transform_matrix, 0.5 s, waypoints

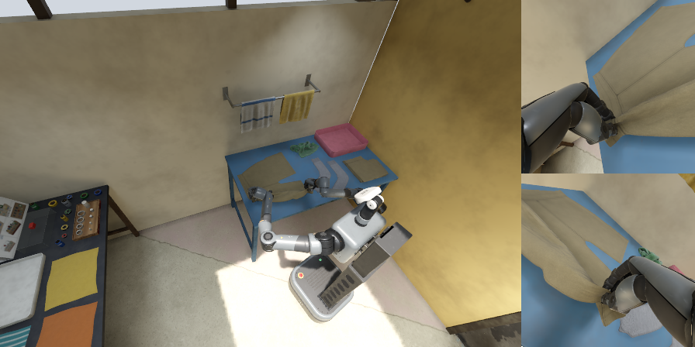R 502 -120 102, 0 -1 -100, 98 -18 0, 0, tips 16 42 123, 25 58 123, 6 56 126, -13 52 121. L 689 241 66, 0 -1 -100, -98 18 0, 2, tips 17 -33 124, 24 -50 125, 6 -52 125, -13 -48 121. Base. Camera -106 828 1469, 52 -41 -75, -58 -81 5
right matrix: 0.184 0.983 -0.003 0.502 0.983 -0.184 -0.011 -0.120 -0.012 -0.001 -1.000 0.102; gripper: 0.000; thumb: 0.016 0.042 0.123; index: 0.025 0.058 0.123; middle: 0.006 0.056 0.126; ring: -0.013 0.052 0.121
left matrix: -0.185 -0.983 0.000 0.689 -0.983 0.185 -0.009 0.241 0.009 -0.002 -1.000 0.066; gripper: 0.002; thumb: 0.017 -0.033 0.124; index: 0.024 -0.050 0.125; middle: 0.006 -0.052 0.125; ring: -0.013 -0.048 0.121
base: 0.000 0.000 0.000

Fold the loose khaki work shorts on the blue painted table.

right matrix: 0.184 0.983 -0.001 0.553 0.983 -0.184 -0.001 -0.132 -0.001 0.000 -1.000 0.159; thumb: 0.023 0.079 0.101; index: 0.023 0.040 0.115; middle: 0.006 0.040 0.118
left matrix: -0.186 -0.983 0.001 0.716 -0.983 0.186 -0.009 0.235 0.009 -0.002 -1.000 0.094; gripper: 0.000; thumb: 0.023 -0.076 0.102; index: 0.022 -0.024 0.112; middle: 0.006 -0.038 0.117
